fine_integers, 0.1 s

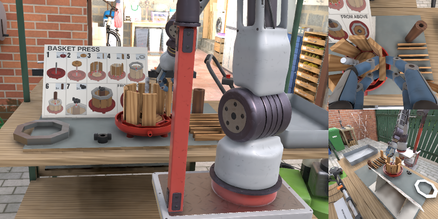R 722 121 190, 52 0 -85, 1 -100 1, 7, tips 18 -13 145, 18 10 145, -18 10 145, -18 -13 145. Base. Camera -410 334 472, 94 -16 -31, -16 -99 5
72186,12094,19034,30153,253,8539,694,1837,-1275,14492,1842,1020,14520,-1842,1025,14529,-1842,-1272,14524,0,0,0

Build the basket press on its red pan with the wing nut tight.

72248,12292,18436,30223,62,8611,0,1837,1800,12592,1842,-3180,11331,-1842,-3263,11251,-1842,3041,11436,6,22,0
